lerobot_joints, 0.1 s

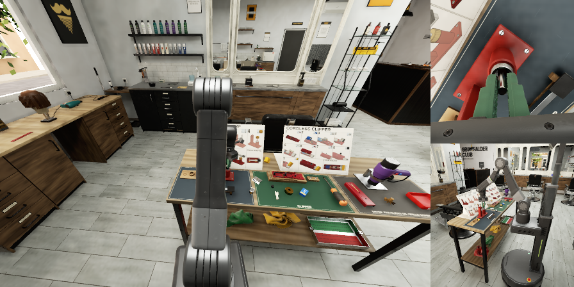R joints 8 40 86 0 54 51, 545 -132 954, 0 0 -100, -86 -51 0, 11. Torso joints 492. Base. Camera -80 -7 1551, 82 -7 -57, -8 -100 0
{"j1.pos": 7.8, "j2.pos": 40.2, "j3.pos": 86.4, "j4.pos": 0.2, "j5.pos": 53.7, "j6.pos": 51.2, "grip.pos": 10, "t1.pos": 492.1, "forward.pos": 0.0, "left.pos": 0.0, "turn_left.pos": 0.0}

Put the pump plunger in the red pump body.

{"j1.pos": 7.8, "j2.pos": 40.2, "j3.pos": 86.5, "j4.pos": 0.2, "j5.pos": 53.4, "j6.pos": 51.2, "grip.pos": 25, "t1.pos": 492.0, "forward.pos": 0.0, "left.pos": 0.0, "turn_left.pos": 0.0}
